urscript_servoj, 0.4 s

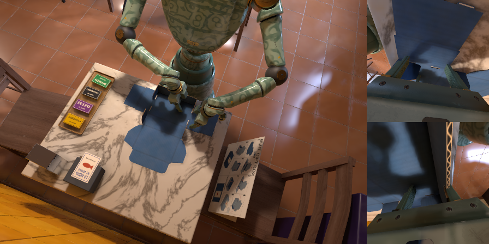R joints 52 14 -78 88 75 -78 3, 411 52 767, 3 38 -92, -100 5 -2, 64. L joints 57 36 -74 87 96 -79 -24, 467 134 776, -4 -33 -94, 100 -3 -3, 90. Torso joints 327. Base. Camera 979 150 1857, -40 -5 -92, -32 94 8
servoj([0.9045, 0.2465, -1.3527, 1.5395, 1.3016, -1.3602, 0.0521]) # right
rq_move(106) # right
servoj([0.9968, 0.6264, -1.2974, 1.5265, 1.6743, -1.3727, -0.4122]) # left
rq_move(47) # left
set_torso([0.327])
set_base([0.000, 0.000, 0.0000])

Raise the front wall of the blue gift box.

servoj([0.9013, 0.2397, -1.3536, 1.5176, 1.3073, -1.3540, 0.0380]) # right
servoj([1.2250, 0.2930, -1.3738, 1.0088, 1.8450, -1.7075, -0.3985]) # left
rq_move(39) # left
set_base([0.000, 0.000, 0.0005])
